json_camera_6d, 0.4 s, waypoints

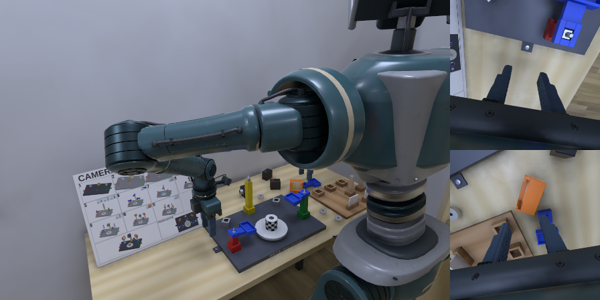R 336 102 1145, 6 92 40, -35 -35 87, 44. L -50 242 851, 6 91 40, 48 33 -81, 40. Base. Camera 662, -6 -91 -40
{"right": {"position": [0.336, 0.102, 1.145], "rotation": [-0.935, 0.190, -0.300, -0.350, -0.354, 0.867], "gripper": 0.044}, "left": {"position": [-0.050, 0.242, 0.851], "rotation": [0.876, -0.241, 0.418, 0.479, 0.329, -0.814], "gripper": 0.040}, "base": [0.000, 0.000, 0.000]}

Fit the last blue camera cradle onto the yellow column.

{"right": {"position": [0.352, 0.129, 1.207], "rotation": [-0.945, 0.181, -0.273, -0.322, -0.364, 0.874], "gripper": 0.044}, "left": {"position": [-0.050, 0.242, 0.851], "rotation": [0.876, -0.242, 0.418, 0.479, 0.329, -0.814], "gripper": 0.040}, "base": [0.000, 0.000, 0.000]}
